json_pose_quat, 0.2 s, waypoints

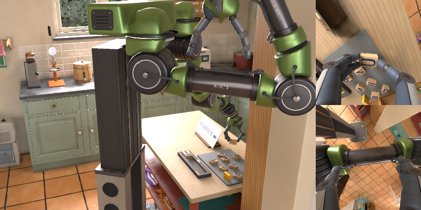R 263 -215 1634, 0 0 -100, 100 0 0, 126, tips 0 -75 146, 12 74 147, -12 74 147. L 287 760 934, -2 0 -100, 100 -7 -2, 37, tips 0 28 145, 12 -26 146, -12 -26 146. Base. Camera 342 -1084 1791, -26 91 -33, 96 27 -1
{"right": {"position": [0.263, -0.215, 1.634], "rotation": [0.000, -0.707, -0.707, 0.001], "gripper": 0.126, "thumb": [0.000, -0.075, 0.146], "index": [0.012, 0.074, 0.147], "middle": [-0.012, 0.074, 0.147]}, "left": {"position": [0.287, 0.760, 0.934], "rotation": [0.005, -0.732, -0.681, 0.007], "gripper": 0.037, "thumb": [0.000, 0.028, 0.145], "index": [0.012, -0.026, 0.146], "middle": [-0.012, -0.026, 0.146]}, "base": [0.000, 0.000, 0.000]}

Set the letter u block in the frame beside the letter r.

{"right": {"position": [0.263, -0.214, 1.634]}, "left": {"position": [0.279, 0.755, 0.932], "rotation": [0.009, -0.764, -0.645, 0.002], "gripper": 0.021, "thumb": [0.000, 0.016, 0.142], "index": [0.012, -0.015, 0.143], "middle": [-0.012, -0.015, 0.144]}}
